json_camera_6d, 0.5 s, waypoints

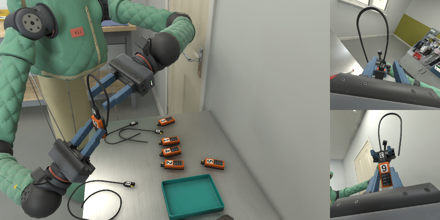R -169 45 602, 60 -80 4, 72 52 -46, 29. L -145 -27 564, -68 62 -38, -73 -52 45, 46. Camera 629, 0 -84 -55
{"right": {"position": [-0.169, 0.045, 0.602], "rotation": [-0.348, -0.305, -0.887, 0.721, 0.517, -0.461], "gripper": 0.029}, "left": {"position": [-0.145, -0.027, 0.564], "rotation": [-0.083, -0.584, -0.807, -0.725, -0.520, 0.451], "gripper": 0.046}}

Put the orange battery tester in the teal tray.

{"right": {"position": [-0.150, 0.069, 0.586], "rotation": [-0.209, -0.487, -0.848, 0.682, 0.549, -0.483], "gripper": 0.000}, "left": {"position": [-0.154, -0.080, 0.551], "rotation": [-0.190, -0.475, -0.859, -0.746, -0.499, 0.441], "gripper": 0.046}}
